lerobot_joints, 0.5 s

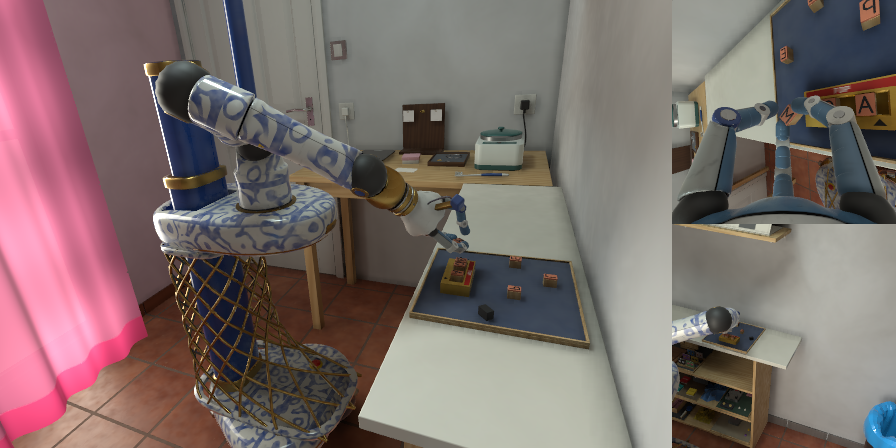R joints 78 65 66 116 -23 15 119, 562 -59 81, 56 53 -63, -46 -44 -77, 20, tips 0 -16 146, 18 8 147, -17 8 146. Torso joints 508. Base. Camera 667 -813 418, -42 83 -37, 91 42 -8
{"j1.pos": 77.9, "j2.pos": 64.6, "j3.pos": 66.1, "j4.pos": 116.1, "j5.pos": -22.7, "j6.pos": 14.8, "j7.pos": 118.9, "grip.pos": 14, "thumb_x.pos": 0.0, "thumb_y.pos": -16.0, "thumb_z.pos": 145.5, "index_x.pos": 17.7, "index_y.pos": 8.0, "index_z.pos": 146.5, "middle_x.pos": -16.7, "middle_y.pos": 7.6, "middle_z.pos": 146.4, "t1.pos": 508.2, "forward.pos": 0.0, "left.pos": 0.0, "turn_left.pos": 0.0}

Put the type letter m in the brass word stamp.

{"j1.pos": 69.4, "j2.pos": 81.3, "j3.pos": 74.2, "j4.pos": 80.3, "j5.pos": -25.4, "j6.pos": 65.6, "j7.pos": 90.9, "grip.pos": 4, "thumb_x.pos": 0.0, "thumb_y.pos": -15.9, "thumb_z.pos": 145.5, "index_x.pos": 13.2, "index_y.pos": 7.0, "index_z.pos": 144.5, "middle_x.pos": -11.9, "middle_y.pos": 6.8, "middle_z.pos": 144.8, "t1.pos": 508.7, "forward.pos": 0.0, "left.pos": 0.1, "turn_left.pos": 0.0}
